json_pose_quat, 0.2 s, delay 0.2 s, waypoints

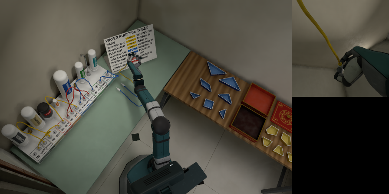R 683 -206 440, 53 -75 39, 49 65 58, 0, tips 18 34 106, 20 58 107, 6 35 84. Base. Camera -12 351 1580, 32 -33 -89, -56 -82 11
{"arm": {"position": [0.683, -0.206, 0.440], "rotation": [0.827, 0.401, 0.377, -0.112], "gripper": 0.000, "thumb": [0.018, 0.034, 0.106], "index": [0.020, 0.058, 0.107], "middle": [0.006, 0.035, 0.084]}, "base": [0.000, 0.000, 0.000]}

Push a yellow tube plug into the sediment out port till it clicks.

{"arm": {"position": [0.651, -0.110, 0.507], "rotation": [0.835, 0.390, 0.379, -0.082], "thumb": [0.020, 0.048, 0.097], "index": [0.021, 0.043, 0.099], "middle": [0.006, 0.034, 0.088]}, "base": [0.000, 0.000, 0.001]}
